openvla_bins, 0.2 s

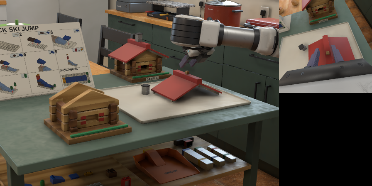R 193 -118 1869, -38 49 78, 86 -13 50, 40. Base. Camera 545, 2 -96 -28

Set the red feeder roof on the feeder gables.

129 130 129 128 129 128 93 128 128 128
